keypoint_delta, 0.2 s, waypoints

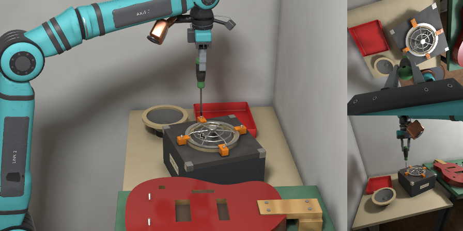R 76 704 1650, 0 100 0, 3 0 -100, 31. Base. Camera 1814, -1 47 88, 100 2 0

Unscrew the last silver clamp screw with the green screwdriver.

R500498499510500467487500534 B500500500
